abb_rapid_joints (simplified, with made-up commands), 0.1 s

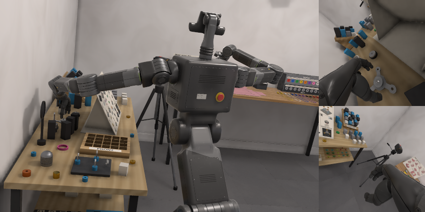R joints 94 77 -76 111 87 -70 16, 449 -333 312, 0 0 -100, 94 35 0, 45, tips 15 17 124, 24 77 125, 6 77 126, -10 41 66, -21 39 60. L joints 36 69 -41 59 108 -53 -56, 465 566 50, 0 0 -100, -89 45 0, 80, tips 15 1 124, 24 -94 126, 6 -94 125, -10 -40 66, -21 -39 59. Torso joints 333. Base. Camera -1403 863 690, 87 -41 -27, -39 -91 14
T_ROB_R: MoveAbsJ [93.8,76.8,-75.8,111.4,87.3,-69.8,15.9], v10, fine, tool0;
T_ROB_R: g_MoveTo 44.7;
T_ROB_R: Set_thumb [14.7,17.0,124.1];
T_ROB_R: Set_index [23.8,76.8,125.2];
T_ROB_R: Set_middle [5.8,76.6,125.5];
T_ROB_R: Set_ring [-9.7,40.5,66.2];
T_ROB_R: Set_little [-21.1,38.8,59.8];
T_ROB_L: MoveAbsJ [35.7,68.8,-40.9,59.2,107.6,-53.2,-56.3], v10, fine, tool0;
T_ROB_L: g_MoveTo 79.9;
T_ROB_L: Set_thumb [15.2,0.6,124.4];
T_ROB_L: Set_index [23.8,-94.4,125.6];
T_ROB_L: Set_middle [6.1,-94.3,125.3];
T_ROB_L: Set_ring [-9.9,-40.2,66.5];
T_ROB_L: Set_little [-21.1,-39.3,59.4];
Set_torso [332.8];
Set_base [0.0,0.0,0.0];

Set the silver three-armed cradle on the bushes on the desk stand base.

T_ROB_R: g_MoveTo 45.0;
T_ROB_R: Set_index [23.6,76.7,125.1];
T_ROB_R: Set_middle [5.9,76.6,125.6];
T_ROB_R: Set_ring [-9.8,40.6,66.2];
T_ROB_R: Set_little [-20.9,38.7,59.9];
T_ROB_L: MoveAbsJ [35.0,68.0,-40.7,58.3,107.9,-52.6,-57.3], v40, fine, tool0;
T_ROB_L: g_MoveTo 68.0;
T_ROB_L: Set_thumb [15.2,-7.4,124.4];
T_ROB_L: Set_index [23.8,-87.4,125.6];
T_ROB_L: Set_middle [6.1,-86.4,125.3];
T_ROB_L: Set_ring [-9.5,-40.1,65.8];
T_ROB_L: Set_little [-20.9,-39.1,59.5];
